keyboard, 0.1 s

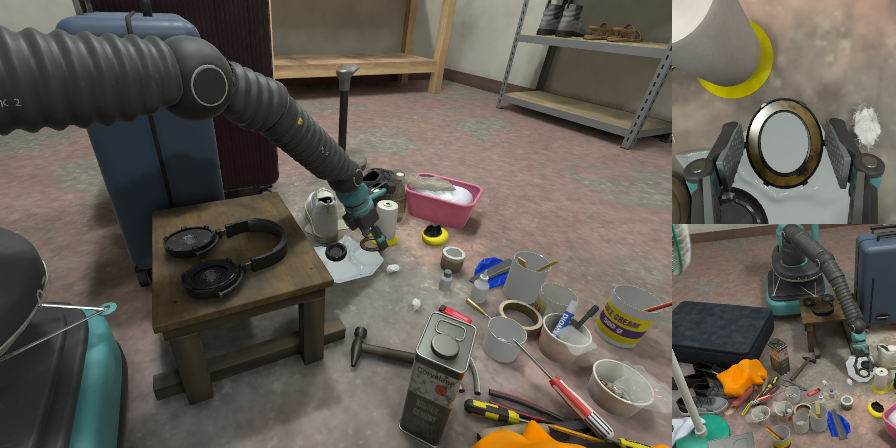R 120 528 784, 39 88 26, 53 2 -85, 62. Camera 585, 2 53 85, 100 -3 0

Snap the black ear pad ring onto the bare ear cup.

> r14 i1 e3 j1 x10
